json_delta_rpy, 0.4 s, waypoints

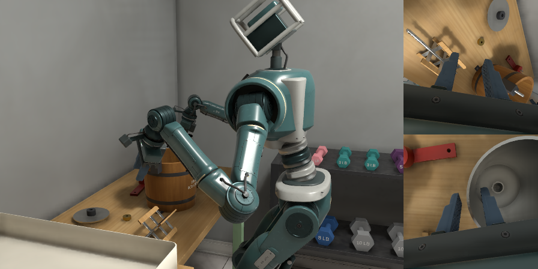R 522 -307 143, 35 10 -93, 24 -97 -1, 30. L 358 375 242, 49 -24 -84, 52 -69 51, 36. Base. Camera -225 1428 634, 33 -91 -23, -94 -34 -1

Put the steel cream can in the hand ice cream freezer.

{"right": {"position": {"x": 0.5, "y": 0.9, "z": 0.7}, "rotation": {"roll": 0.1, "pitch": -0.6, "yaw": 0.2}, "grip": 0.02}, "left": {"position": {"x": 0.5, "y": -0.5, "z": 0.9}, "rotation": {"roll": 0.4, "pitch": -0.2, "yaw": -0.2}}, "base": {"forward": -0.6, "left": 0.2, "turn_left": 0.0}}
